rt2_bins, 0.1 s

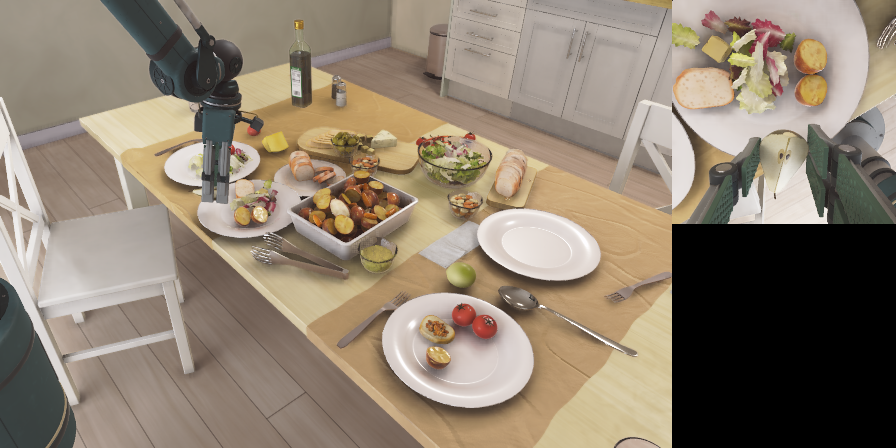R 628 -61 89, -16 9 -98, -80 -59 8, 53. Camera -167 -861 756, 70 41 -58, 51 -86 0

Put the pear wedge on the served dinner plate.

0 128 128 128 128 128 128 175
